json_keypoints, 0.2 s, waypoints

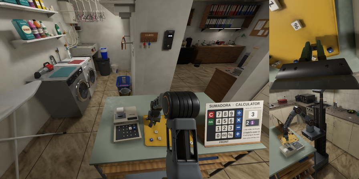R 489 -31 41, -1 1 -100, 33 95 0, 18. Base. Camera 29 158 702, 82 -7 -57, -9 -100 0
{"arm": {"points": [489.9, -32.2, 161.0, 482.7, -49.2, 40.9, 495.1, -13.3, 41.1]}, "base": [0.0, 0.0, 0.000]}

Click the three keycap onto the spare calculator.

{"arm": {"points": [474.5, 10.6, 187.9, 471.0, 0.7, 68.0, 475.8, 20.1, 67.9]}}
